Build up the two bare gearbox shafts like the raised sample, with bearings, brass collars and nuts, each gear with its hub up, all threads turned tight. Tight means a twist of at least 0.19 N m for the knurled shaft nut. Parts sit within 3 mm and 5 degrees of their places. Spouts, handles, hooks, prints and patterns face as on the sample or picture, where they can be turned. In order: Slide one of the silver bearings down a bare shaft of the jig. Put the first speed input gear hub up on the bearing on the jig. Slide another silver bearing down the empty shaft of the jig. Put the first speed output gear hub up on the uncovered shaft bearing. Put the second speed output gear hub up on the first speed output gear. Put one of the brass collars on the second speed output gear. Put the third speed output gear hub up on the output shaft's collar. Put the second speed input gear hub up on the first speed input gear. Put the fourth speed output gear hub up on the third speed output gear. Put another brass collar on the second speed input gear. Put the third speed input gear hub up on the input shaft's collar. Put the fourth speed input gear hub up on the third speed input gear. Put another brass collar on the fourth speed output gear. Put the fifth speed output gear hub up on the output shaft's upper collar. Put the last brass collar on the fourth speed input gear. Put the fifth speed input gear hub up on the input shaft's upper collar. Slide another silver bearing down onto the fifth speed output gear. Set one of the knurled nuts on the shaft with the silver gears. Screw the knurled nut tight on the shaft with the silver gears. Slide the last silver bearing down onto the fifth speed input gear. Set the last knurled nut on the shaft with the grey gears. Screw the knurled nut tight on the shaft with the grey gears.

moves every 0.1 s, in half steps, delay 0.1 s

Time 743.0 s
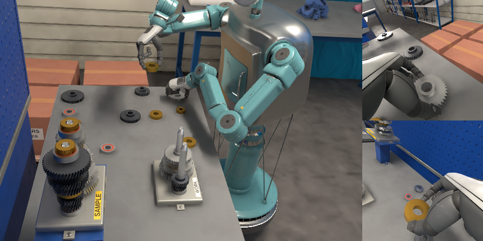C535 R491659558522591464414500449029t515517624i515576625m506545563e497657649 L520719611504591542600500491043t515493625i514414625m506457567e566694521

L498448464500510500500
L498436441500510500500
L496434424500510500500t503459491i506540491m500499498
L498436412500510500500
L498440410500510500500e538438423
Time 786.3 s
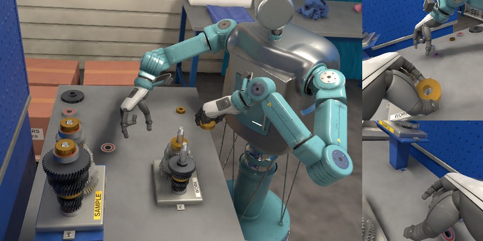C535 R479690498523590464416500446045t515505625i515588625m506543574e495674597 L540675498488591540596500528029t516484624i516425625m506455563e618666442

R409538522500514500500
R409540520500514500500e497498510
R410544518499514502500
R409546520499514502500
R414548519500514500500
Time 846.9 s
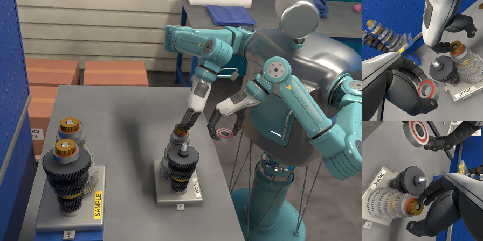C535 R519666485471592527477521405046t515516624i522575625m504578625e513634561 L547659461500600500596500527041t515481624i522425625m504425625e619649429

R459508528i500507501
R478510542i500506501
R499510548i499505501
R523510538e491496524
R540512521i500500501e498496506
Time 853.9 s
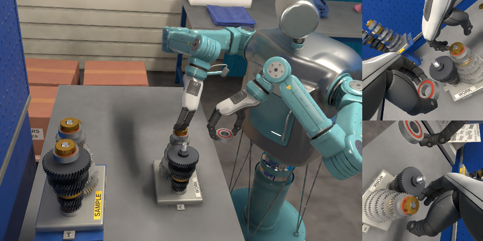C535 R518667485481597516494515401047t515516624i521578626m504578625e510639566 L546659462500600500596500527041t515481624i522425625m504425625e619649429

R499508496486474477500
R499508496486476477500
R499504498492484485500
hold
hold
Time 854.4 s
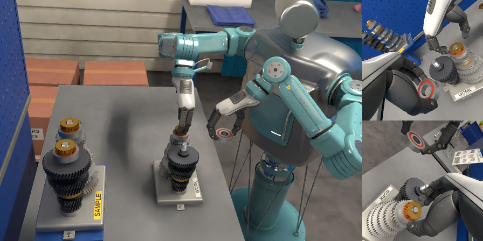C535 R518669484492599506510507401047t515516624i521578626m504578625e508645571 L546659462500600500596500527041t515481624i522425625m504425625e619649429

hold
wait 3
R499500502
hold
hold
hold
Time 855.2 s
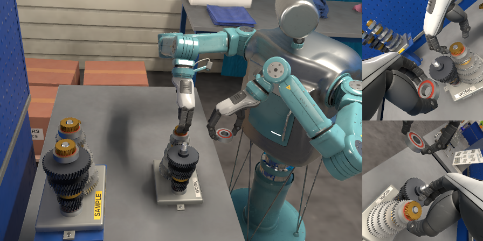C535 R518669484492599506509507401047t515516624i521578626m504578625e508645571 L547659462500600500596500527041t515481624i522425625m504425625e619649429

R501504498493490490500
R499508496488480482500e496522515
R497512497491484487500
R498512499t500503500i500497499m500498500
R500514500t500505500i500494499m500496500
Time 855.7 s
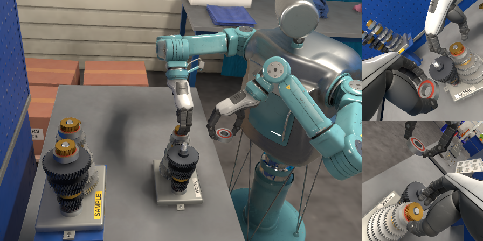C535 R518671483500600500520500402046t515516624i521577625m504577625e507649573 L546659462500600500596500527041t515481624i522425625m504425625e619649429

R498512499i500495500
R498508499t500504500i500496500m500496500
R500502500501500498500t500504500i500496500m500496500
Ri500501500m500496500
R500502500500502500500t499504500m500496500
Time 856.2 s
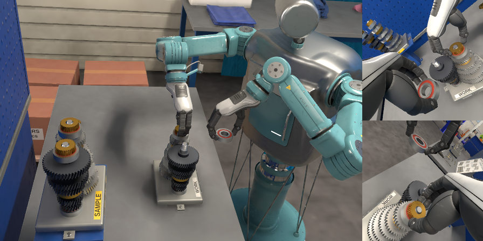C535 R518672483500600500519500402034t516522624i521572625m504571625e507649573 L547659461500600500596500527041t515481624i522425625m504425625e619649429

R500502500500514500500t500499500m500496500
R500500500500528500500m500496500
R500500500500534500500t500504499i500498500m501500500
R499500502500536500500t501512498i500493499m500498499
R499500502500536500500t501511498i500494499m500498499
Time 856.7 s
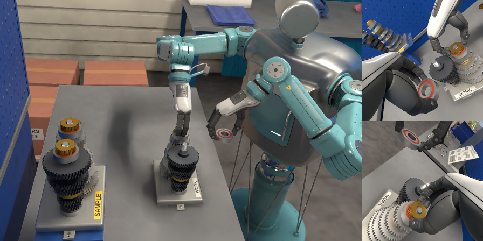C535 R518672483500600500493500400032t514524624i521572625m504570625e507649574 L547659462500600500596500527041t515481624i522425625m504425625e619649429

R500498500499536502500t502510498i500495499m500496499
R501498498499536502500t504512498i500493499m500494499
R501498498500534500500t505514497i499492498m500494498
R500498500500534500500t506517496i499491498m500494498
R500500500500536500500t507519495i499490497m500493497
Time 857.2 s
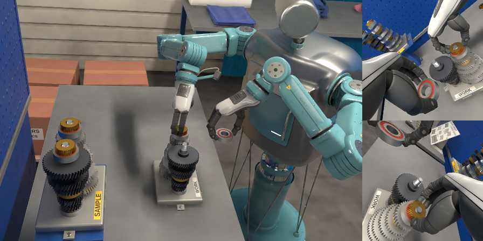C535 R518672483500600500462500407030t512524624i522570625m504569625e507647573 L547659462500600500596500527041t515481624i522425625m504425625e619649429

R500498500500536500500t507521494i499489497e503486488
R500498500500536500500t508521494
R500498500500536500500
R498498499500534500500
R498498499500524500500t511521495
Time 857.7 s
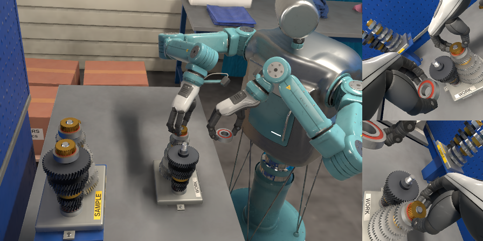C535 R519673483500600500437500423029t509525624i523570625m504569625e508645569 L547659461500600500596500527041t515481624i522425625m504425625e619649429

hold
Rt513521495
hold
R496498499500510500500t515521494i497489497
R496500499500546500500
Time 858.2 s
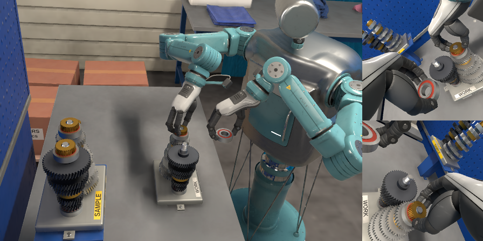C535 R518673483500600500431500428029t509525624i523570625m504568625e509644568 L547659462500600500596500527041t515481624i522425625m504425625e619649429

R498500501500580500500e525474449
R501498498499562502500t516522494
R501498496499528502500
hold
R501498498
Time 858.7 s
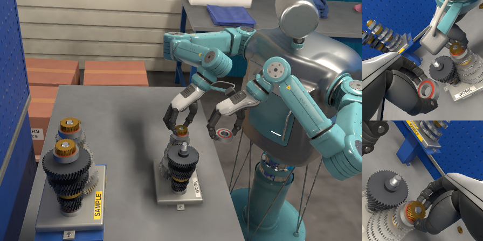C535 R518673484500600500411500455027t506526623i523569625m504567624e512641561 L546659462500600500596500527041t515481624i522425625m504425625e619649429

Rt513516496i498492498m500497499
R500498500t505505500i499497500m500499500 L494498500
R500496500t501499500i500501500m500501500 L489496501t504472492i498517496m501512496
Rt501498500i500501500m500501500 L485492502
R500496500t502498500i500502500m500502500 L481488501
R500490500t502498500i500502500m500503500 L477484502t502469491i499519496
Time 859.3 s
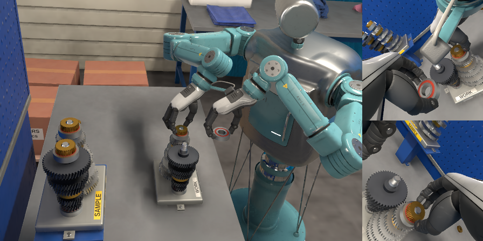C535 R518672483500600500410500456031t505524623i523571625m504568624e512641561 L543657462500600500596500527041t518481624i521425625m504425624e616648431

R499484504t503493500i500506500m500506500 L472484505
R489482518499500496500t506490501i499509501m500509501 L467484505
R473486536499500489500t507492501i499507500 L461486506
R453500555498500485500t506496501i499502500m500505501e470508569 L451494505
R439518570498498485500t504501500i499498500m500501500 L445504505t500469491
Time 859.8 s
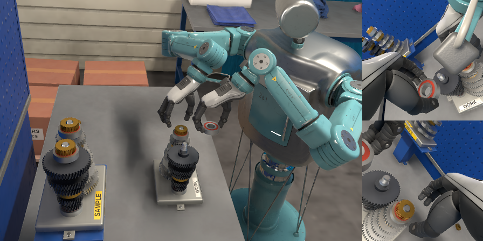C535 R513669490506600499410505456050t513514624i522579625m504578625e509640569 L534654463500600500596500527041t518481624i521425625m504425624e608644435

R430526574497498482500i499498500 L442518507
R428532573497500482500 L444528507
R427534569497500482500 L455526504
R425534566499500483500 L470516504
R423536566498500485500 L485508502
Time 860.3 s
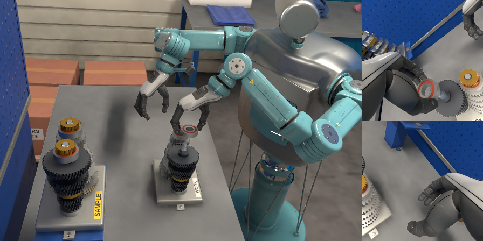C535 R494677509522597496412518455047t514516624i521577625m504578625e504649592 L521660464500600500596500527041t517481624i521425625m504425624e601646441

R422536563497500487500e501514565 Lt500470491
R421538559498502491500
R422538557500502494500 L500498500
R420540555501502496500
R419540552502504499500
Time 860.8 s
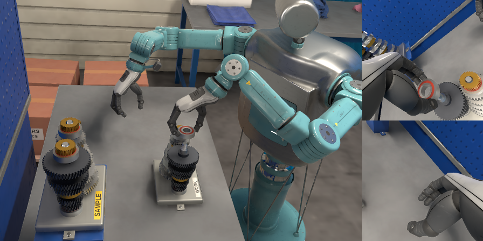C535 R473687525530595495414525456047t514516624i521577625m504578625e505653606 L520660465500600500596500527041t515481624i521425625m504425624e601646441

R420540550501506502500
R420540548502506507500
R419540546503506511500
R418542541504506514500
R418544539504506516500e500506494
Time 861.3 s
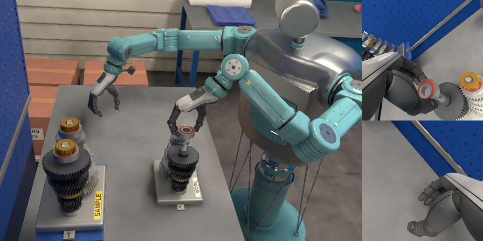C535 R449699539523597496410520461047t514516624i521577625m504578625e505656607 L520660465500600500596500527041t515481624i521425625m504425624e601646441

R419544538504508516500e499506487
R418544533503508518500e498510479
R419546529505508518500
R427544523505508520500
R443542517503508519500
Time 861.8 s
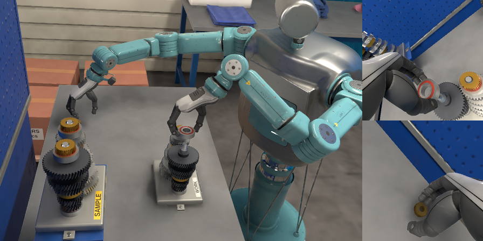C535 R428711547508600498405507468047t514516624i521577625m504578625e505659601 L520660464500600500596500527041t515481624i521425625m504425624e601646441

R462534508504508516500
R479526502503506513500
R490514499
hold
hold
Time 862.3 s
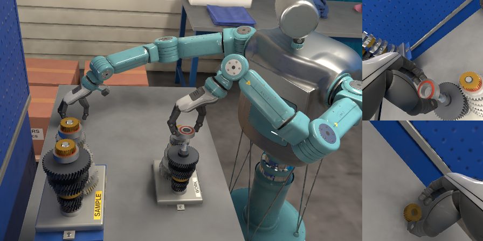C535 R423716548500600500404500472047t514516624i521577625m504578625e505662598 L520660465500600500596500527041t515481624i521425625m504425624e601646441

hold
hold
hold
L499498502
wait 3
L500522500504498501500
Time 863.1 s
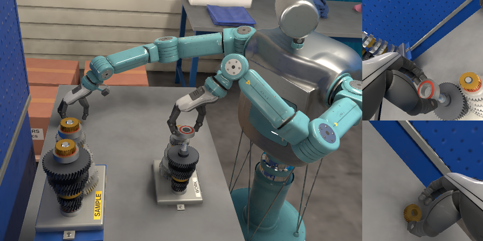C535 R423716548500600500404500472047t514516624i521577625m504578625e505661598 L520660465500600500596500527041t515481624i521425625m504425624e601646441

L500544500508498502500
L501544498
L501530498
L502522501
L500520500
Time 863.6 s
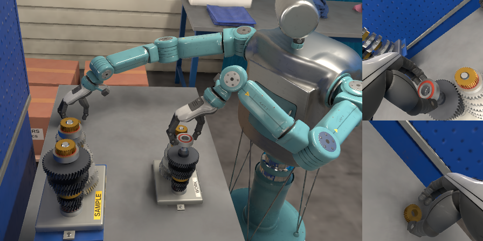C535 R423716548500600500404500472047t514516624i521577625m504578625e505661598 L520669465499600503596500528041t515481624i521425625m504425624e603652439

L500520500
L500520500
L500516500
L500512500t500477494i500514497m500508498
Lt500492499i500505500m500503500
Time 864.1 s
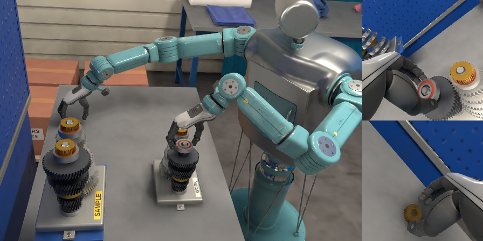C535 R423716548500600500404500472047t514516624i521577625m504578625e505661598 L520673465499600504596500528041t515481624i521425625m504425624e604655439

Lt500501500i500499500m500499500
L500500500
L500496500t500502500i499498500m500499500
L500478500496500499500t500502500i500498500m500498500
L500460500494500498500t500493499i500504499m500501500
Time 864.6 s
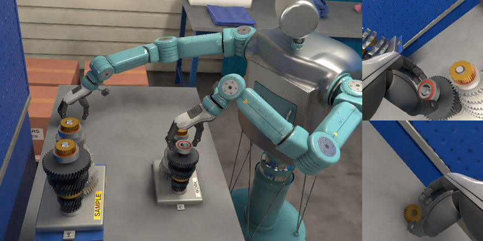C535 R423716548500600500404500472047t514516624i521577625m504578625e505662598 L520673465499600503596500528047t515484624i521422626m504423625e603654440

L499466502494500498500t502477496i500515498m500507499
L499484502t503464489i500524494m500512497
L500498500t500503501i500499501m500500501
Lt499510504i500496502m500502502
L500502500i500494503m500502502
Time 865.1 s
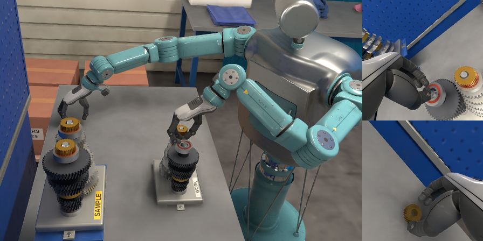C535 R423716548500600500404500472047t514516624i521577625m504578625e505661598 L520667465500600500596500528018t516465621i521435624m504428624e601651440

L500504500
L500510500t500490498i500507499m500504499
L500512500t499500500i500501500m500502500e505502495
L500514500t500502500i500499500m500501500
L500512500
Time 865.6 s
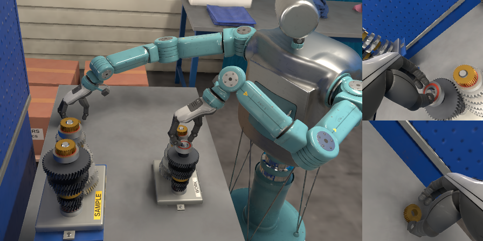C535 R423716548500600500404500472047t514516624i521577625m504578625e505662598 L520670465500600500596500528022t515471624i521435625m504433625e602651440

L500514500
L500516500
L500522500
L501528498
L501534498m500498501
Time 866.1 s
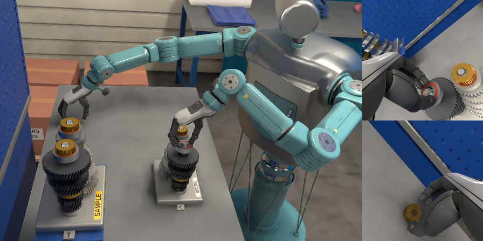C535 R424716548500600500404500472047t514516624i521577625m504578625e505662598 L520671465499600500596501528025t515474624i521434625m504435624e603653440

L501538498
L500530500i501499501
L500532500t500499501m500498502
R498502499 L500534500m500498502
Li500498500
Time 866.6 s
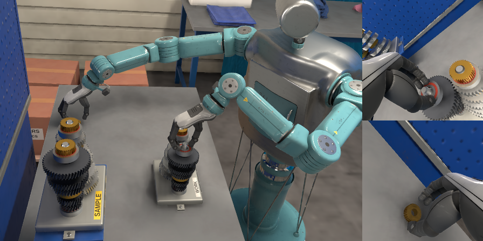C535 R424715548500600500404500472047t514516624i521577625m504578625e505662598 L520673465498600500596502528025t515474624i521434625m504433625e603654439

Li500498500m500498501
hold
R497504497
R497516497502502501500 L500526500
R495528495t501502500i500498500m501497500 L500516500t501502500i500496500m500496501
R495526495t501508500i500492500m501492500 L498506499t501508500i500491500m500490500
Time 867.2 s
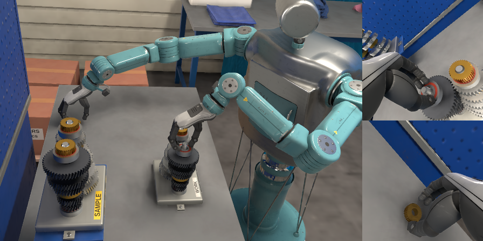C535 R423719548500600500404500473046t515516624i521577625m504577625e505663597 L520673465500600500596500528025t515473625i521432625m504433625e603654440

R499514498t500511500i500488500m500488500 L498496499t501510500i500490500m500489500
Rt500504500i500496500m500496500 L500488500t501511500m500489500
Rt501510498i500495498m500498499 L502478499t500503500i500499500m500496500
Rt502525493i499486496m500495498 L507462491i500502500m500502500
Rt504537486i499477492m500489496 L514448479t500498500i500503500m500504500
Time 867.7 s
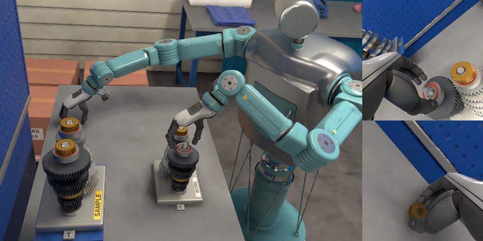C535 R423720547500600500404500473032t515523624i521570625m504570625e506664596 L520670464500600500596500528045t515483625i521423625m504421625e602651440

Ri499476492m500488495 L531438457m500504500
R500500500t504536486i499474491m501485495 L545436436t500503500i500497500m500498500
L554438426t500509500i500491500m500491500e551468466
R500498500 L556442424t500514500i500486500m500486500
R502492499500496500500t503536485m501487495 L554444426m500489500
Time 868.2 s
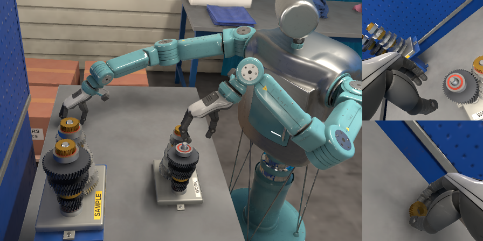C535 R423720547500600500404500473029t516525624i521569625m504569625e506663596 L531654450500600500596500528052t515486625i521420625m504419625e613643433

R505482495500490500500t503535486i499477492m501488496 L551450429
R514466487500486500500t503534487i499478493 L544458440
R527452478500486500500t503533487 L533468455500500500500i500499500
R544442462500484500500t503532488i498479493m501488496 L517482478
R557438452500484500500t502531489 L504494493
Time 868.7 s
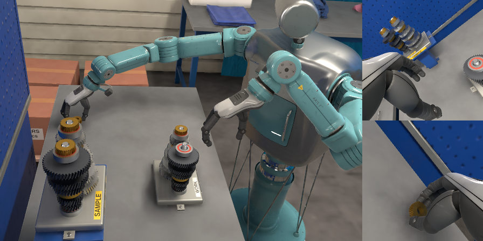C535 R428712544499600501407500463029t515525624i522569625m504569625e505660601 L542642435500600500596500528070t515495625i521411625m504411625e620639429

R564438443500484500500t502530489i499480493m501489496e498476516
R569442440501484498500e496476505 L500502500
R571446441501484498500e497480497
R571450439499482498500i498480494e496484491
R572452437498482499500e496484484 L500500500
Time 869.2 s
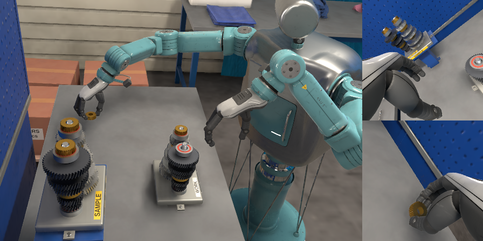C535 R447695527499600500415500448029t515525624i522569625m504569625e504655603 L542642434500600500596500528070t515496624i521411625m504411625e620639429

R572452437500484500500
R572454437500484500500
R574454438501484498500t503529490i499480494
R574456438501484498500
R572456435500484500500
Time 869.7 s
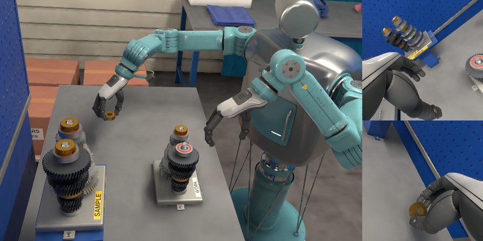C535 R465684512500600501422500437029t515525624i522569625m504570625e504651595 L542642434500600500596500528070t515496624i521411625m504411625e620639429

R574458436500484500500t502528491i498481494e502480457
R576460436500484500500e503476453
R576462436501484498500e506476448
R574462436499482498500t503527491i498482495m500490497
R574462436498482499500
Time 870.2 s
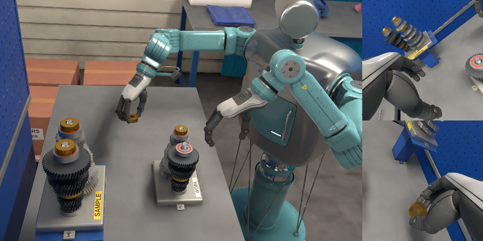C535 R485673495500600501433500426030t515524624i522569625m504569625e505646581 L542642434500600500596500528070t515496624i521411625m504411625e620639429

R577466434500484500500t503528490i499481494
R577466434500484500500t502529490
R577468432500484500500
R577474432500484500500e528474435
R577480434500484500500
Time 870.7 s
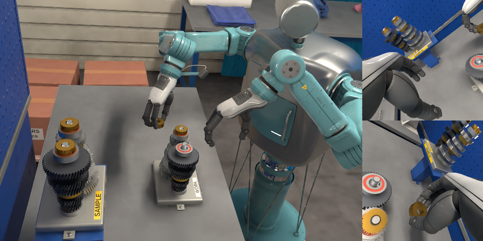C535 R507664475500600500446500416029t516525624i521569625m503569625e511640564 L542642434500600500596500528070t515496624i521411625m504411625e620639429

R568490442498484499500
R557504452498484499500
R538516469500486500500
R519522483500488500500
R506516493
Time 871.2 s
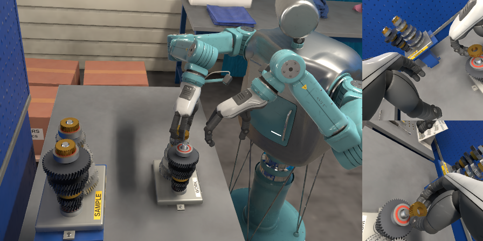C535 R520665464500600500458500409029t515525624i521569625m503569625e516640554 L542642434500600500596500528070t515496624i521411625m504411625e620639429

hold
hold
R501506502500498500500
R503516503
R503522503
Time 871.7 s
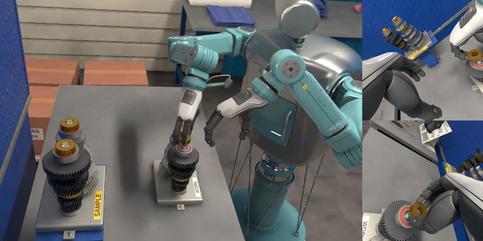C535 R521667464500600500460500409029t515525624i521569625m503569625e516642555 L542642434500600500596500528070t515496624i521411625m504411625e620639429

R502520501
R500514500
R498510501t501522493i499485495m501492497
Rt500508498i499495499m500497499
R498502501t500499500i500501500m500501500
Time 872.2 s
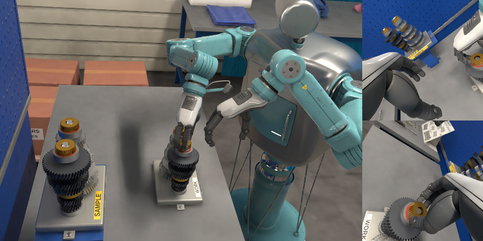C535 R521671464500600500460500408030t516525624i522569625m504569625e515644555 L542642434500600500596500528070t515496624i521411625m504411625e620639429

Rt500499500i500501500m500501500
R498500501t500499500i500501500m500502500
R498490501t500498500i500502500m500502500
R500478500501500502500t499494500i500505500m500505500
R501476502512498510500t499493500i499507500m500506500
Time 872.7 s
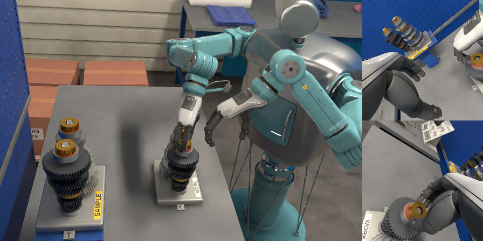C535 R521670464500600500459500409036t516522624i522573626m504572625e516643555 L542642434500600500596500528070t515496624i521411625m504411625e620639429

R503486505524496517500i499505500
R505492505530496521500t500498500i500502500
R502494507530498521500
R502492507530498521500e536462467
R502494507528496520500e535458470
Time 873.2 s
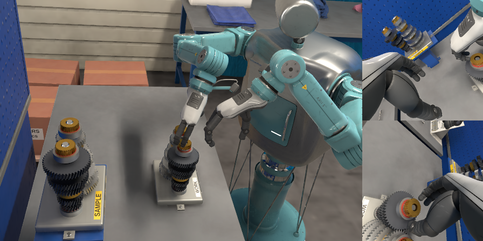C535 R520667467484596522461514409047t515516624i521578626m503578626e523633546 L542642434500600500596500528070t515496624i521411625m504411625e620639429

R503500505517498513500m501500500
R499508502e505490495
Re499494502
hold
hold
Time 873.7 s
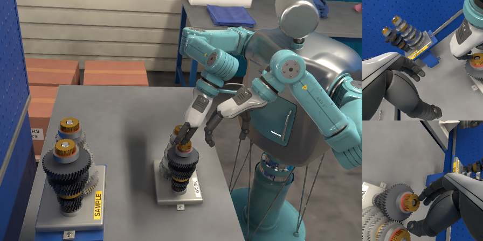C535 R521666468476592531460520410047t515516624i521577625m504578626e526629544 L542642434500600500596500528070t515496624i521411625m504411625e620639429

hold
R484508512
R472508525i500501500
R483508539
R505508543
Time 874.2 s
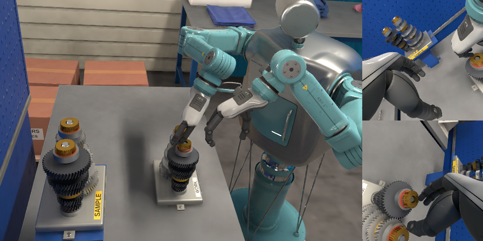C535 R518666472476592531461520410047t515516624i521577625m504578626e522630549 L542642434500600500596500528070t515496624i521411625m504411625e620639429

R528508533i499501500
R541508516
R543508489
R536508468i501498500
R514506456e534484466
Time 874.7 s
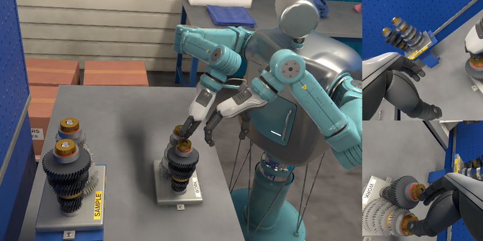C535 R525666474476592531460520410046t515516624i520576625m504578626e523630547 L542642435500600500596500528070t515496624i521411625m504411625e620639429

R492506456i502502501e533478470
R467504468i502505501
R454504487i502507501
R455506512i501507501
R464506532i500508501
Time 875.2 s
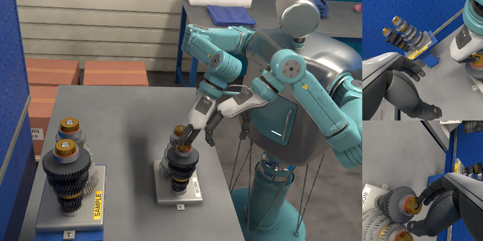C535 R521666467476592532460521410045t515516624i522574625m504578626e526627545 L542642434500600500596500528070t515496624i521411625m504411625e621639429

R486508544
R506508545i500506501
R528510533
R541510516i500501500
R544510490i501499500
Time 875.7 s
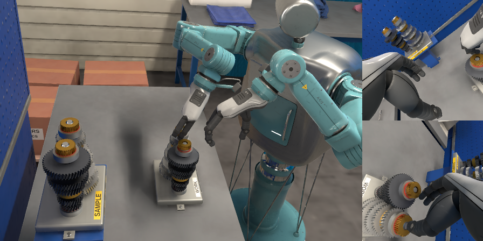C535 R521666476476592530460519410049t515516624i520581626m504578626e521627551 L542642435500600500596500528070t515496624i521411625m504411625e620639429

R538510467
R515508454i502501500
R492508456
R469506469e517498482
R456506488i501506501
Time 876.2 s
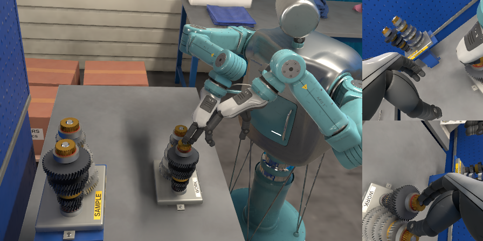C535 R524667467476592532460520410045t515516624i522575625m504578626e528627543 L542642434500600500596500528070t515496624i521411625m504411625e620639429

R453506512
R464508533i500506501
R486508544i500506501
R508508546
R528510533
